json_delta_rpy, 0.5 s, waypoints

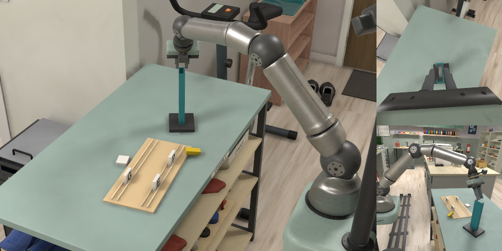R 682 -260 259, 25 -44 -86, -88 -48 -1, 22. Base. Camera -132 1418 1192, 36 -76 -54, -90 -43 1

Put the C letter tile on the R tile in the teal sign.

{"arm": {"position": {"x": 14.6, "y": 55.6, "z": 8.6}, "rotation": {"roll": 2.3, "pitch": 8.0, "yaw": 12.4}, "grip": 0.56}, "base": {"forward": 0.0, "left": 0.1, "turn_left": 0.0}}
